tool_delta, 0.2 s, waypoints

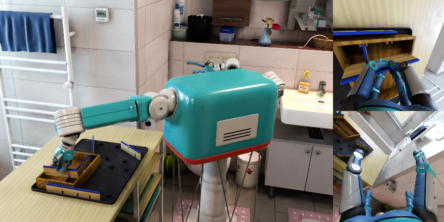R 140 554 1820, -93 30 20, 21 -1 98, 126, tips 0 -73 123, 72 0 123, 0 72 123, -72 0 123. L -463 864 1401, -34 93 11, -82 -24 -52, 3, tips 0 7 123, 7 0 122, 0 -10 123, -10 0 123. Base. Camera 1754, 1 38 92, 100 -1 0

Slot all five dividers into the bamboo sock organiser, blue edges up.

R500500500 L502498502500500500497t500476482i469500473m498533472r533500472
